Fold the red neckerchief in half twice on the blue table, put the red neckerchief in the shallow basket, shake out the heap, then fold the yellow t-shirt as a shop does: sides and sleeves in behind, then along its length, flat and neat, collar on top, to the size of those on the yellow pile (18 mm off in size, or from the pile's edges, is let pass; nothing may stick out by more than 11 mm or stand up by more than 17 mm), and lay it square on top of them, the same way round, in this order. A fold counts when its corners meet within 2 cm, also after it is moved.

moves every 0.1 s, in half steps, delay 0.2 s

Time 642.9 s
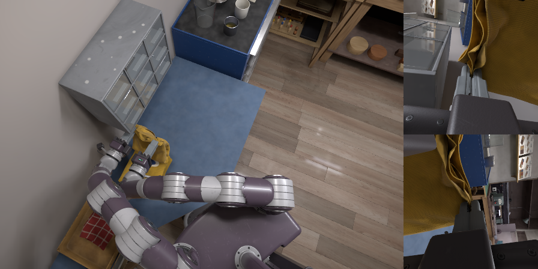C570 R451733328538523590509403520005e483677274 L425736348545509589497600492005e430678266

L503490500
R504494501
hold
hold
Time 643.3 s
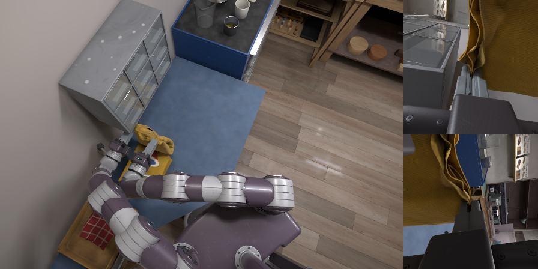C570 R452731329538521590509402519005e483676274 L425734348545503589499600497005e430679266

hold
L503496500
hold
hold
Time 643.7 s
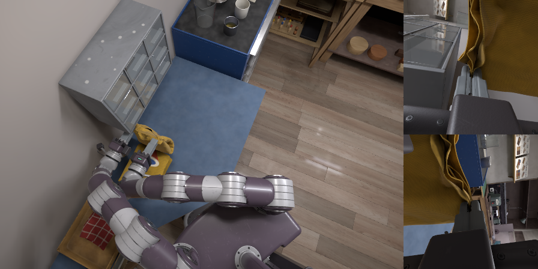C570 R452731329538521590509402519005e483676274 L425734348545503589499600497005e430678266

hold
hold
hold
hold
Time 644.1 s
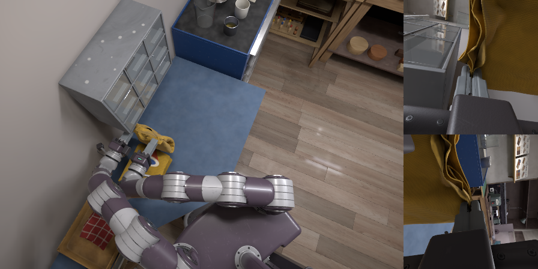C570 R452731329538521590509402519005e483676274 L425734348545503589499600497005e430678266

hold
hold
hold
hold
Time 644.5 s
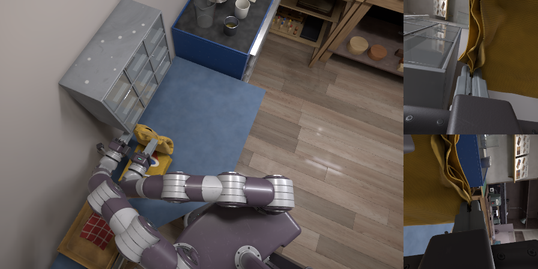C570 R452731329538521590509402519005e483676274 L425734348545503589499600497005e430678266

hold
hold
R504506498 L504502498
R504514498 L502508497499500502500
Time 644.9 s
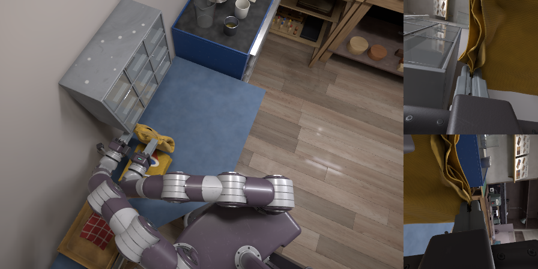C570 R452731329538521590509402519005e483676274 L425734348545503589499600497005e430678266

R504520498 L502512497497500500500
R504524498499500502500 L501516496496500502500
R504526498 L502518494495500504500
R502524497499500502500 L501518491493500503500
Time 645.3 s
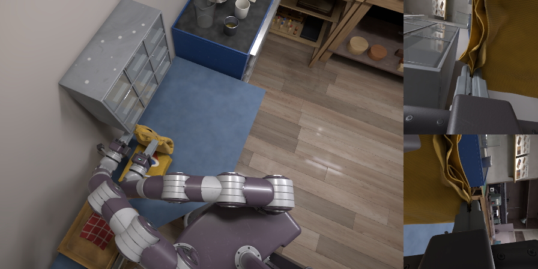C570 R452735328538521590509402519005e483679274 L425737347546505589498600496005e429680266

R501522491496500502500 L498516486490500503500
R497520483492500504500 L493516478488500506500
R492520473489500505500 L489518468484500509500
R488520465487500508500 L486518461481500509500
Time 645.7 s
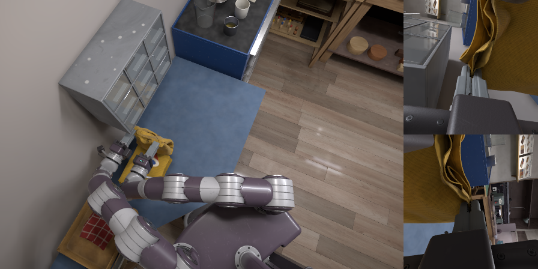C570 R451741326538525589510403523005e483683273 L424742344545513588495599488005e428679265

R488522462484500509500 L485520455479500509500
R487522459484500509500 L483522454478502511500
R485528455484500509500 L483528451478502511500
R484534452481500509500 L482532449475500512500
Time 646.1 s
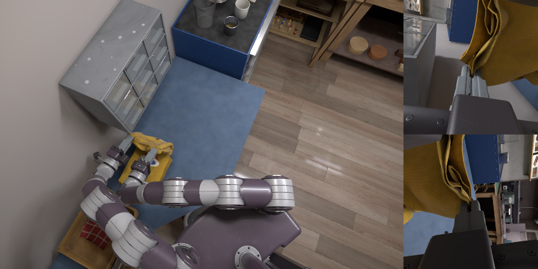C570 R448745319537535586515406531005e482684269 L420746336544527586489596475005e426674260

R483536451479500509500 L481534447474500513500
R481536450478500511500 L481536447474500513500
R484532457481500509500 L483530454478500511500
R490526466485500507500 L488524465481502509500
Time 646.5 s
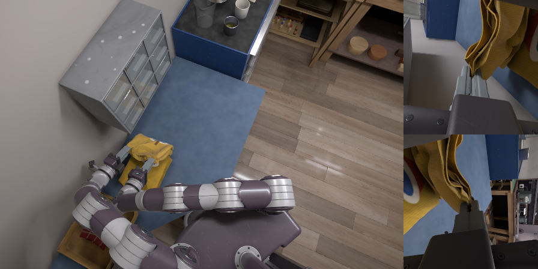C570 R444753309534549580520413544005e482688265 L415753325541545579481589459005e424670256

R495514482491500506500 L495512479
L502502494496500502500
hold
hold
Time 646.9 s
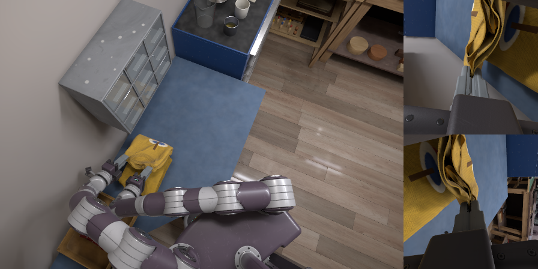C570 R442758303532557576524418552005e482689264 L413758319538556574476583450005e423669254

hold
hold
R500492493 L499494494
R498488489497500500500 L498488489497500500500
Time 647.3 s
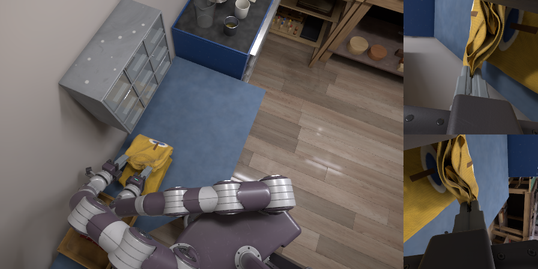C570 R442758303532557576524418552005e482689264 L413758319538556574476583449005e423668255

R497484483 L497484483
R497482481498500503500 L497482481496500502500
R495482482498500503500 L495482482
R497482483 L495482482
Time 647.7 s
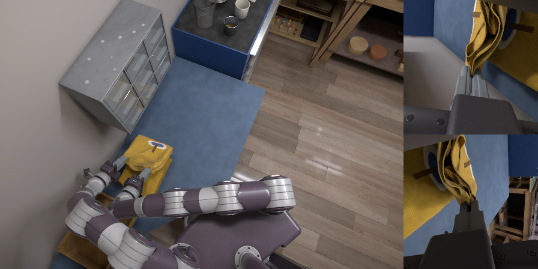C570 R440755299531559575525419553005e482688262 L411755315538558573476582448005e423665253

R498484486497500500500 L496484485499502502500
R498488489497500500500 L498488489
R500492493 L499492494497500500500
hold
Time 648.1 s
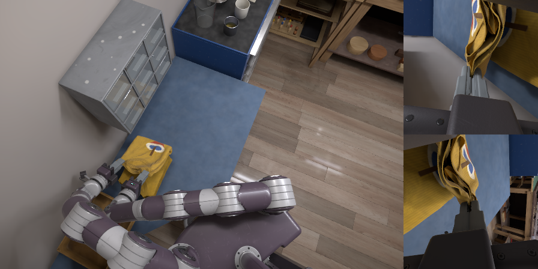C570 R439752296531560574525420554005e482686261 L410752312538558572475581447005e423662251

R504498501
hold
hold
hold
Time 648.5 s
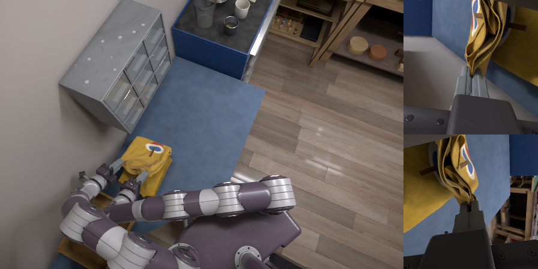C570 R439752296531560574525420554005e482686261 L410752312538559572475581447005e423662250

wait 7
R502496497499500502500 L504498498
R502494494 L505498496
R501492491496500502500 L505496496499500502500
R502492490496500502500 L503496495
R502492490496500502500 L505496496
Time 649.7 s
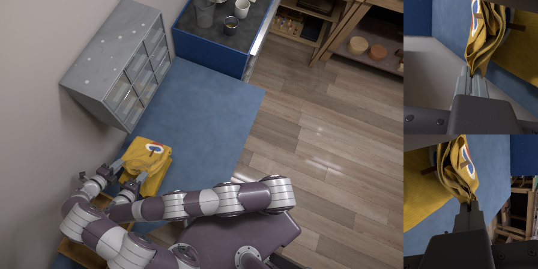C570 R439751295530561573526421556005e482685261 L410752312537559571475581446005e423661250

R501492491496500502500 L506498495
R503494492496500502500 L505498496497500500500
R503496495496500502500
R502496497 L504498498
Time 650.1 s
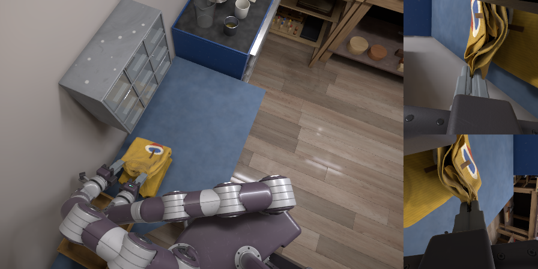C570 R438750293530563571527423558005e482682260 L411752311537560571475580446005e423660250

hold
hold
hold
hold
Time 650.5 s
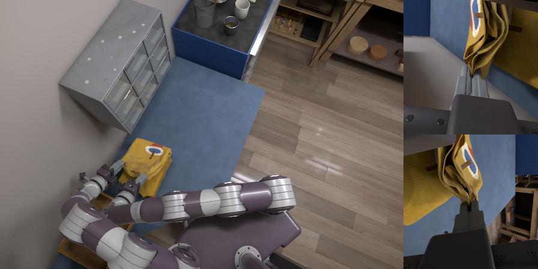C570 R438750293529564571527423558005e482682260 L411752311537560571475580445005e423660250

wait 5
R502506494496500502500 L501506496495500504500
R498518486491500506500 L498516489491500506500
R495528482485500507500 L496522485487500508500
R494532481483500507500 L494526481483500507500
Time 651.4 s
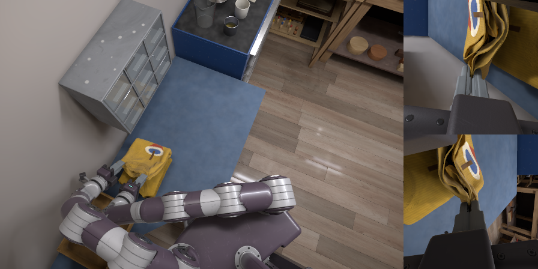C570 R438752292528567569528426561005e482682260 L410754310536563569473578443005e423660250

R493534478481500509500 L494530481481500509500
R492536477481500509500 L494532481481500509500
R493534478481500509500 L495530479481500509500
R494530481484500509500 L495526482484500509500
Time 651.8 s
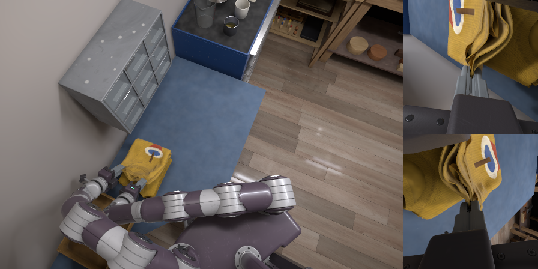C570 R436760287524577560532436569005e482684260 L408761306532573560469568434005e423661251

R494524484487500508500 L498522486485500507500
R498520486489500505500 L498516489489500505500
R500508493493500503500 L500508493495500504500
hold
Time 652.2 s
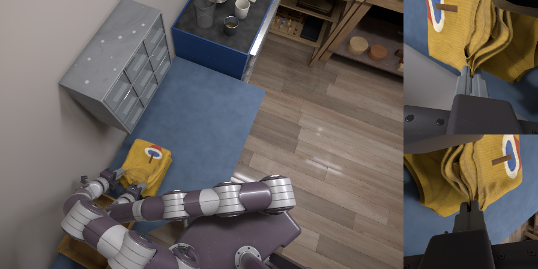C570 R434766283521583551535445576005e482685261 L407766303528580552466559427005e423662252

R503498500499500502500
hold
hold
hold
R503500500 L503500500
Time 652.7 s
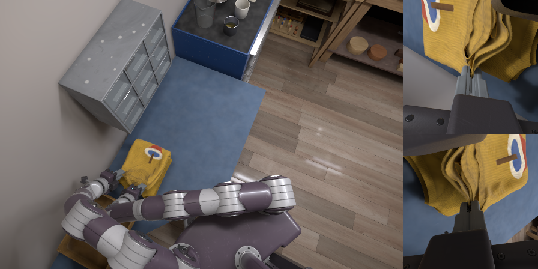C570 R434766283520584551536446576005e482685261 L407767302528581552466559427005e423662252

R503514500e500520500 L503514500e497518500
R503530500e500536500 L503530500e497534500
R503544500e500548500 L503542500e497546500
R503546500e500552500 L502546501e497548500
R503542500e500548500 L503542500e497546500
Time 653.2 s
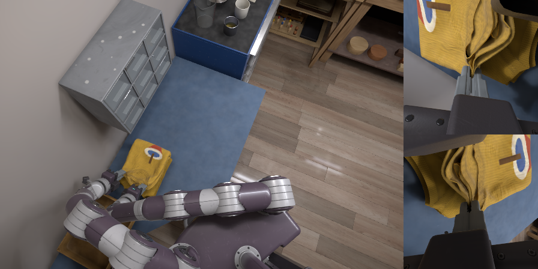C570 R434773283520584551536446576005e482691261 L407773302528581552466559427005e423668252

R503530500e500536500 L503530500e501536498
R504516501e500520500 L503514500e504522498
Le501512498
R503498500
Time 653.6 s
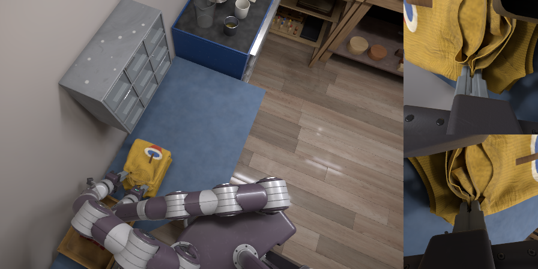C570 R434780283520584551535446576005e482698261 L407780302528581552466559427005e423675252

hold
hold
hold
R502500497 L502504497
R499502494499500502500 L502508494
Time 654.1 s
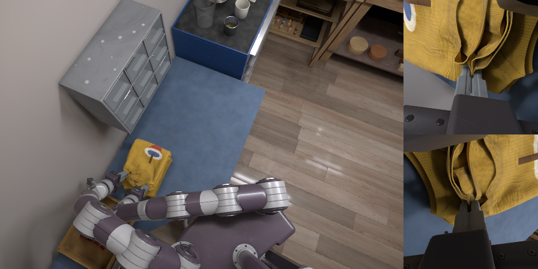C570 R434780283520584551536446576005e482698261 L407780302528581552466559427005e423675252

R499504492496500502500 L500508490
R497504490495500504500 L499506487
R498504489 L499508487497500500500
R498506489496500502500 L499508487
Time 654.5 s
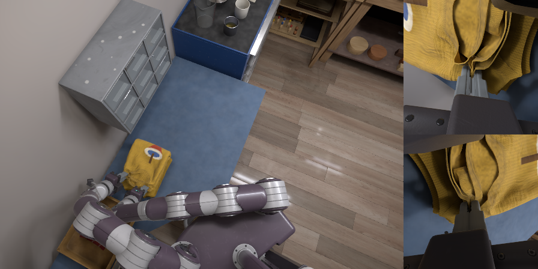C570 R433781282519585549536448577005e482699261 L406781301528580552466559427005e423677251

R499506492 L498508486
R499504494496500502500 L498510489
R499502494
hold
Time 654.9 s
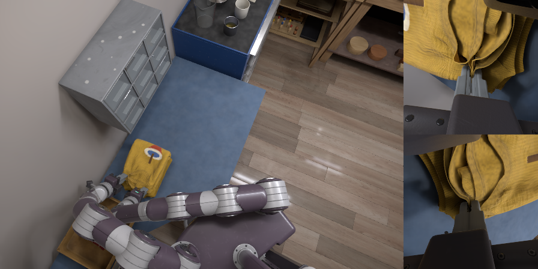C570 R432781280518586548537449578005e482700261 L405781299529580553466560427005e422677250

hold
hold
hold
hold
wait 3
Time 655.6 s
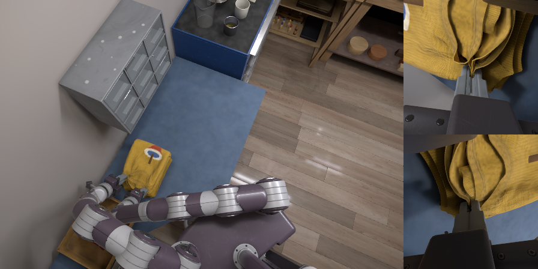C570 R432782280518586547537449578005e482701260 L405781299529580553466560427005e422678250

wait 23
R500500500 L501504496
R502496501 L502500497
R502492501 L502498497
R503492500 L503496500
hold
R503496500
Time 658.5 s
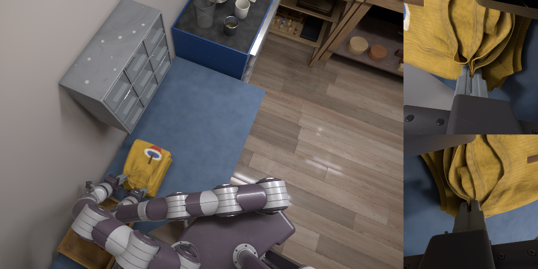C570 R432781280518586547537450578005e482699261 L405781299528581552466559427005e422676250

hold
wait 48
R502498497 L502500497
R499498494 L500500493
R500498493 L499500492
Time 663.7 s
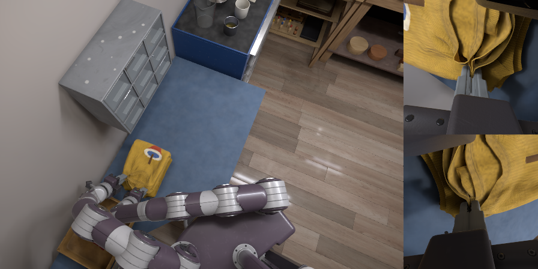C570 R432780280518587547537450578005e482698261 L405781299528581552466559427005e422676250

R500500493500500500510 L499500492500502500510
R501498496500500500503 L499498494
R501496496500500500508 L501498496497500500500
L501494496
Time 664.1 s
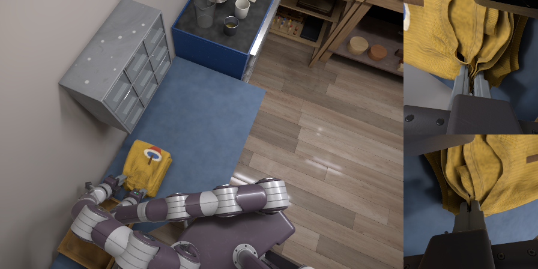C570 R432780279518586547537450578013e482700260 L405781298529581552466559427015e421676249

R502494497497500500507 L502492497499500502507
R502492497 L501492496499500502500
R502492497499500502504 L501492496499500502504
R501494496498500503500 L499492494496500502500
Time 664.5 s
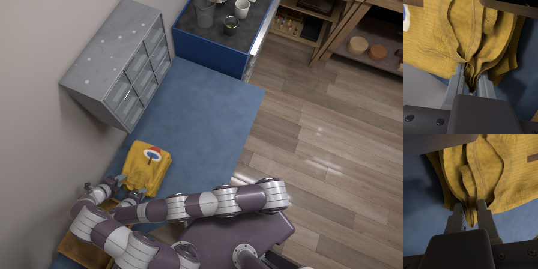C570 R431780278518587546537451579022e482699260 L405780297528581551465558426022e422675249

R500494493496500502503 L499494492496500502503
R499494492496500502500 L500494490496500502500
R498494489496500502500 L498492489496500502500
R498492489496500502500 L498492489496500502500
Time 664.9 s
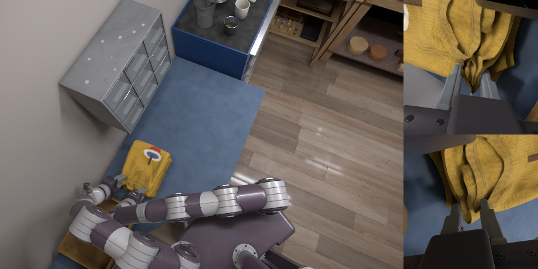C570 R431779277517588544537453580029e482698260 L404779295527583549465556425029e422673248

R498490489495500504500 L497490490495500504500
R500488490492500504500 L497486490493500503500
R501484491492500504500 L499482492492500504500
R500478493492500504500 L499480492492500504500
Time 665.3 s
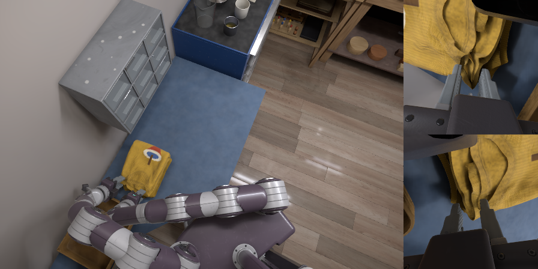C570 R429777274515590541538456581029e483695260 L403778293525585546464552423029e423671248

R500476493490500503500 L500476493489500505500
R499478494490500503500 L500478493490500503500
R501482496492500504500 L501482496492500504500
R502488497 L501488498
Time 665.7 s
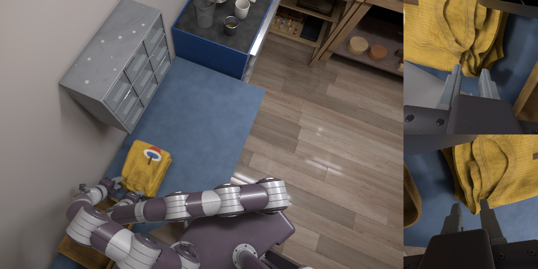C570 R429773273513593535539463584029e483689261 L402773291523589540463546419029e425666248

hold
hold
hold
R508500513500500500493 L510500510496500502494
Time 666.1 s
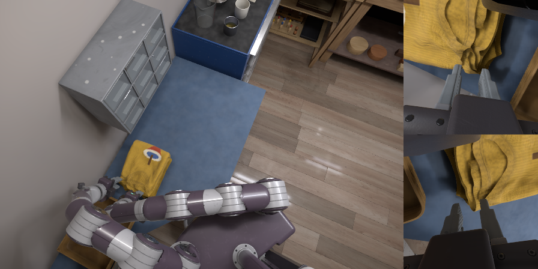C570 R428771272511594533540466585029e484686261 L402772291522590538462543418029e426664248

R514500525500500500483 L517500521492500504484
R518498534501500498500 L519500528488500506500
R521500537501500498495 L520500531487500508494
R518502534501500498500 L518502530487500508500
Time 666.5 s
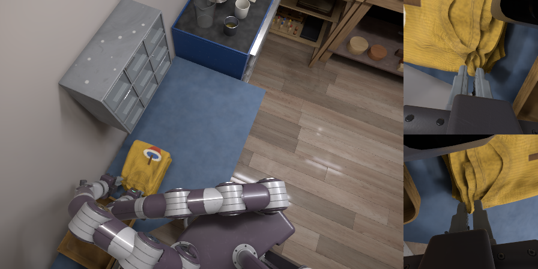C570 R431772278512594533540465585004e484684264 L405772296519593532461537416004e428664253

R517502531500500497495 L519504525487500508495
R514502525 L514504522490500508500
R511502520 L511504515491500506500
R508504513503502500500 L509506509
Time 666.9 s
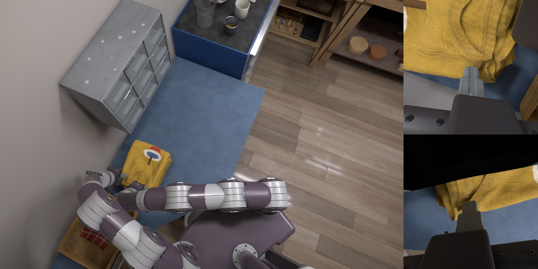C570 R433773284513594533539465585000e484682267 L407773301514596524459528413000e432664259

R505506506 L505508506496500502500
R505510503 L503510502496500502500
R505512503 L503512502496500502500
R505514503503500500500 L504514501496500502500
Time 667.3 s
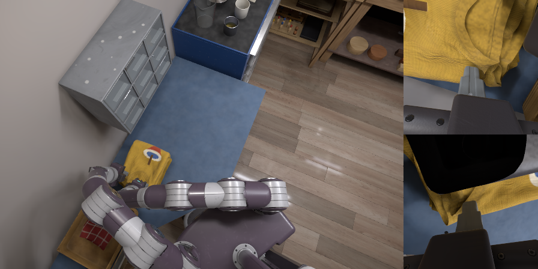C570 R434775286514593534540464584000e484683268 L408776303512597520459523412000e433665262

R503512502 L504512501496500502500
R503510500 L503510500
R503508500 L503508500
R503504500
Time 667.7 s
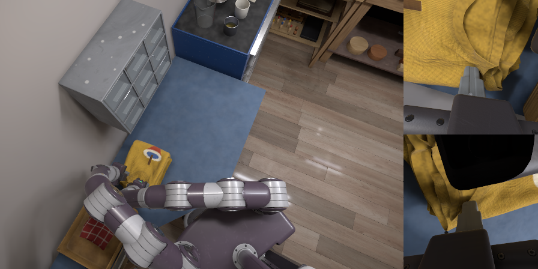C570 R435778287514593535540462584000e484685268 L408779303511598518458521411000e433667263

hold
hold
R503500500
R503502500 L502500501
hold
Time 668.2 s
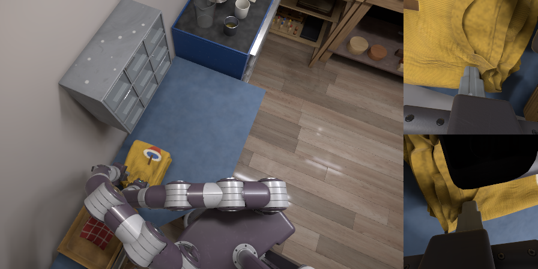C570 R435779287514593535540462584000e484686268 L408779303511598518458521411000e433668263

R503500500
R504500498 L502498497
R502500497 L499498494
R500498493 L497498493
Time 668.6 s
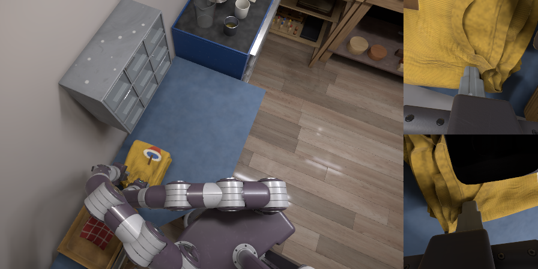C570 R435779287514593535540462584000e484687268 L408780303511598518458521411000e433668264

R500498490 L497498490
R501498488 L496498488
R500498490 L494498488
R501498491 L495498489
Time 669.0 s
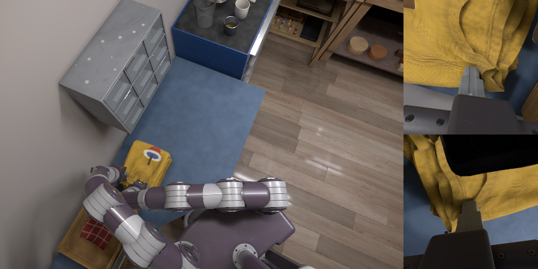C570 R434779285514593535540462584000e483687267 L407780301511598518458521411000e432668262

R500498493 L497498493
L501498496
hold
hold
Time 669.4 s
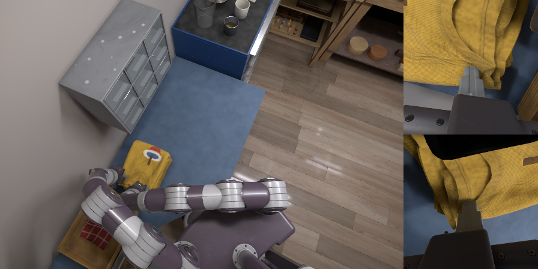C570 R434779283514593535540462584000e483688266 L406780300511598518458521411000e431668262

hold
R503490500 L503492500
R504482498 L503484500
R504476498 L503478500
R504474498500500500510 L503476500500500500510
R505472496 L502474494
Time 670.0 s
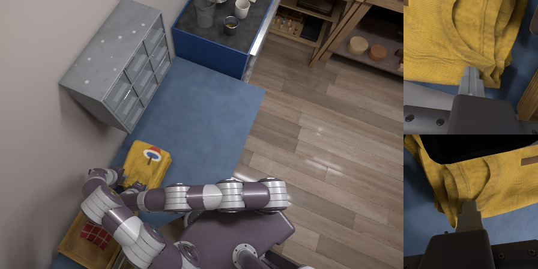C570 R434777283514593535540463584000e484685266 L406778299511598518458521411000e432666261

R509472491500498500521 L502472487500500500517
R510472485499498502500 L504470481498500499500
R513472482499500502513 L506470475498500499513
R514476483499500502500 L503472475498500499500
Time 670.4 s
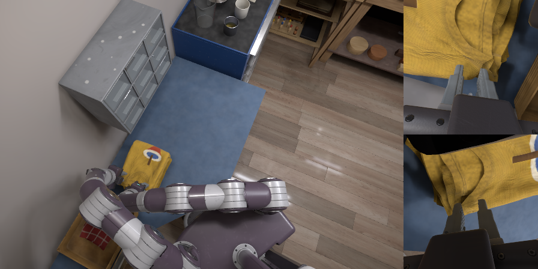C570 R435771281513593535539463584027e485679265 L406772297511598518459521411027e433661259

R512482486 L504480481
R507488493 L504488488
hold
hold
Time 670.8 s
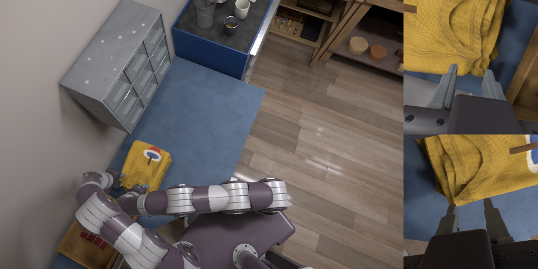C570 R437767279512593534539464585040e487675264 L406767293512598517459520411040e434657256

hold
R515500493500500503511 L513500495500500500496
R529500486500500503525 L527502490499500502491
R537502482 L535502488
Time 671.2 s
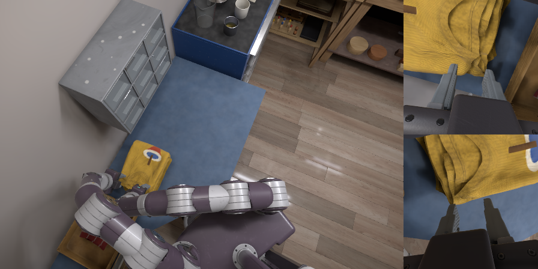C570 R437767278512593534540464585051e487673264 L407768292512598517459520411036e434657255

R537502482500498503510 L535504488500500503497
R532502486 L530508489
R528502488500500500506 L525508493499500502500
R520504492 L518512495
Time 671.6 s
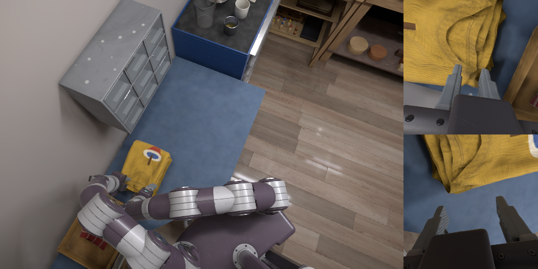C570 R445768274510593535539464585081e490668261 L414770290510598517458519411028e437655255

R512504496500500500505 L514514498
R510504497 L511518498
R508504496500500500503 L510520497
R507506497 L508522499
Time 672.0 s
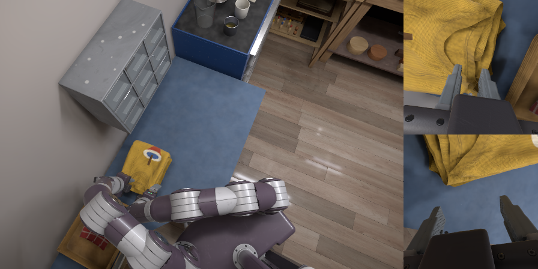C570 R447769274510593535539464585086e491667261 L417773289510598516458519411028e437656257

R507506497 L507520500
L507516500
R504502498 L506514499
hold
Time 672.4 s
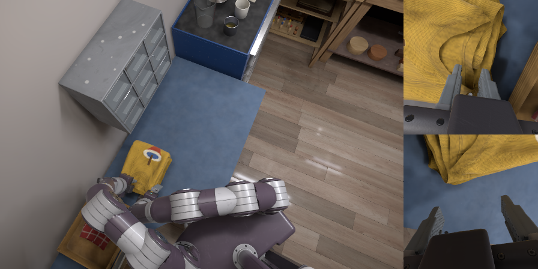C570 R448770273510593535539464585089e491668260 L418778289510598516458519411028e436660258

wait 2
L503498500
hold
L502500501499500502500
L499504502495500504500
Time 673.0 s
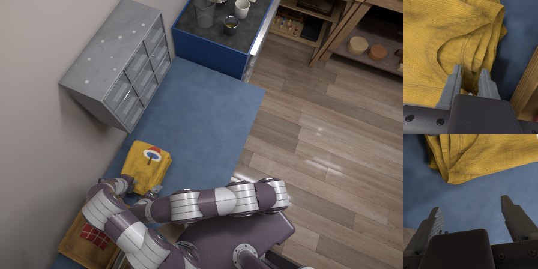C570 R448771273510593535539464585089e491668260 L418779289510598516458519411028e436661258

L499506502493500503500
L499504502493500503500
hold
L503498500
